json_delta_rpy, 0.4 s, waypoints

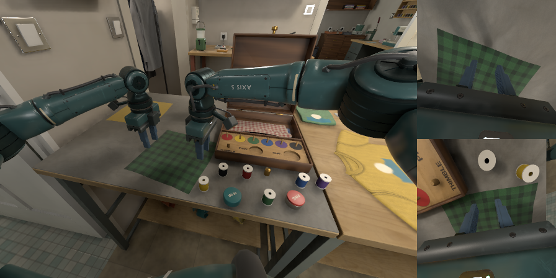R 467 110 58, -1 0 -100, -99 16 1, 34. L 496 305 45, -1 1 -100, 100 -8 -1, 37. Base. Head 12 38. Camera 114 18 389, 77 16 -61, 21 -98 0

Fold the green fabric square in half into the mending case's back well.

{"right": {"position": {"x": -0.4, "y": 11.1, "z": -13.4}, "rotation": {"roll": 0.0, "pitch": 0.0, "yaw": -0.5}}, "left": {"position": {"x": 6.9, "y": 2.1, "z": -2.9}, "rotation": {"roll": 0.1, "pitch": -0.4, "yaw": -5.6}, "grip": 0.31}, "base": {"forward": 0.0, "left": -0.1, "turn_left": 0.0}}
